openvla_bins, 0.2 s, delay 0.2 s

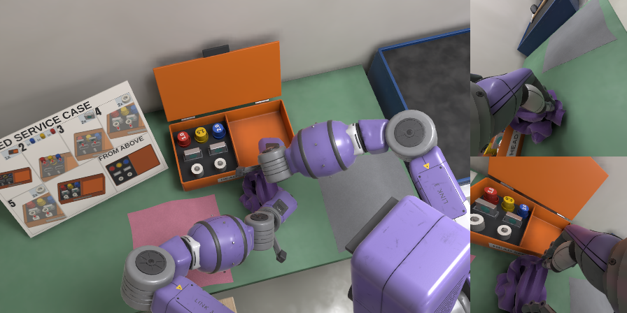R 82 26 1307, 2 51 86, 1 -86 51, 0, tips 16 39 125, 23 50 126, 8 48 125, -10 43 55. L 115 149 1316, -12 20 97, -70 67 -23, 0, tips 14 -40 125, 21 -48 125, 4 -50 127, -13 -47 122. Base. Camera 1300, -3 -41 -91

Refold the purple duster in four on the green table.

128 128 128 128 128 128 0 128 128 128 128 128 128 128 128 128 128 128 128 128 128 128 128 128 128 0 128 128 128 128 128 128 128 128 128 128 128 128 128 128 128
